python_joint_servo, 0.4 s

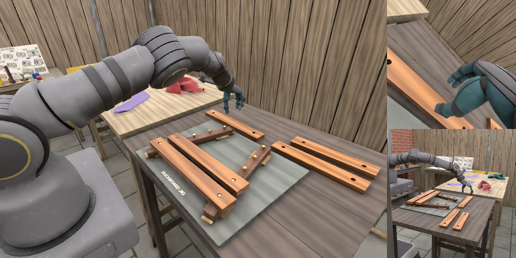R joints 8 70 50 58 99 -44 -126, 679 157 75, 0 0 -100, 100 -2 0, 44, tips 13 11 104, 18 67 105, 3 68 105. Torso joints 534. Base. Camera 132 -360 419, 49 71 -50, 80 -59 -6
arm.servo_j([0.136, 1.228, 0.880, 1.006, 1.726, -0.771, -2.198])
arm.gripper.move(0.044)
arm.move_thumb(0.013, 0.011, 0.104)
arm.move_index(0.018, 0.067, 0.105)
arm.move_middle(0.003, 0.068, 0.105)
torso.move(0.534)
base.move(0.000, 0.000, 0.000)

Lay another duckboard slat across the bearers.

arm.servo_j([0.105, 1.319, 0.822, 0.973, 1.666, -0.699, -2.136])
arm.gripper.move(0.050)
arm.move_thumb(0.013, 0.008, 0.104)
arm.move_index(0.018, 0.070, 0.105)
arm.move_middle(0.003, 0.071, 0.105)
